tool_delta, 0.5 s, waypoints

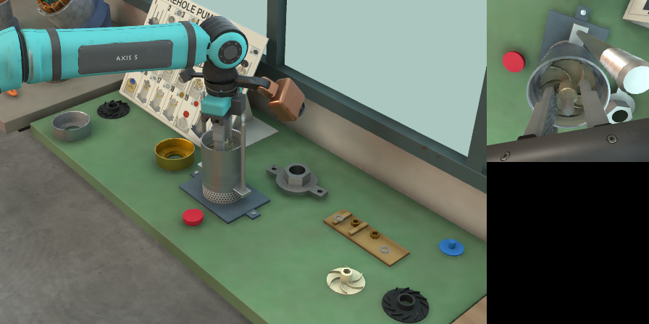R -42 839 1289, 0 100 0, 33 0 94, 30. Camera 1779, 0 57 82, 100 0 0

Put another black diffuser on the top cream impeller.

R501501455500500500501
